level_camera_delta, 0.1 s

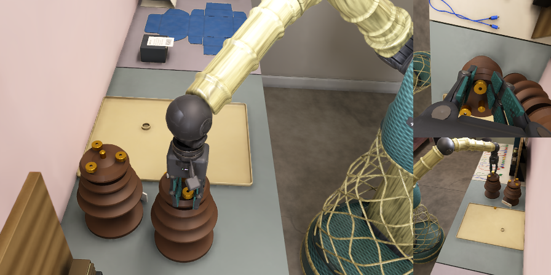R -11 701 548, 0 100 0, -99 0 13, 33. Base. Camera 1765, 3 69 73, 100 -5 0

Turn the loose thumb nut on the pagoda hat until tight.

R508500502500440500500 B500500500
